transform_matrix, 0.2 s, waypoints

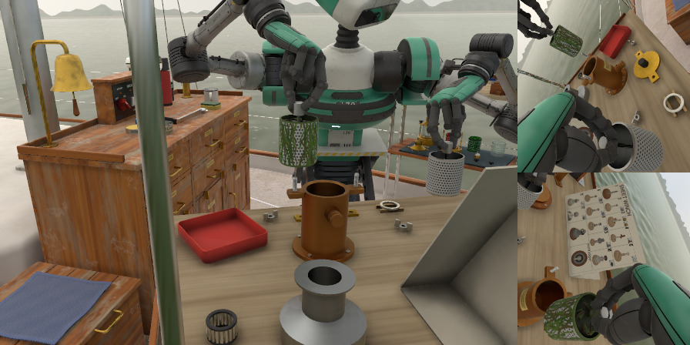R 596 -168 1162, 29 -9 -95, 46 89 5, 8, tips 16 36 124, 24 56 125, 6 62 125, -10 43 56, -22 42 51. L 482 142 1054, 28 4 -96, -34 94 -6, 9, tips 15 -32 124, 24 -53 125, 6 -59 125, -9 -41 57, -21 -41 52. Base. Camera 1340 -216 1309, -94 -3 -35, -3 100 -1
right matrix: -0.842 0.457 0.287 0.596 0.451 0.888 -0.093 -0.168 -0.298 0.051 -0.953 1.162; gripper: 0.008; thumb: 0.016 0.036 0.124; index: 0.024 0.056 0.125; middle: 0.006 0.062 0.125; ring: -0.010 0.043 0.056; little: -0.022 0.042 0.051
left matrix: -0.898 -0.340 0.280 0.482 -0.342 0.939 0.043 0.142 -0.277 -0.057 -0.959 1.054; gripper: 0.009; thumb: 0.015 -0.032 0.124; index: 0.024 -0.053 0.125; middle: 0.006 -0.059 0.125; ring: -0.009 -0.041 0.057; little: -0.021 -0.041 0.052
base: 0.000 0.000 0.000

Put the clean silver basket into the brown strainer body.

right matrix: -0.817 0.502 0.283 0.590 0.493 0.863 -0.108 -0.206 -0.298 0.052 -0.953 1.156; gripper: 0.000; thumb: 0.017 0.052 0.119; index: 0.023 0.050 0.123; middle: 0.006 0.052 0.121; ring: -0.011 0.043 0.056; little: -0.021 0.041 0.052
left matrix: -0.914 -0.291 0.282 0.493 -0.295 0.955 0.029 0.117 -0.277 -0.056 -0.959 1.098; gripper: 0.000; thumb: 0.016 -0.048 0.119; index: 0.022 -0.046 0.122; middle: 0.006 -0.050 0.122; ring: -0.010 -0.042 0.057; little: -0.021 -0.042 0.051
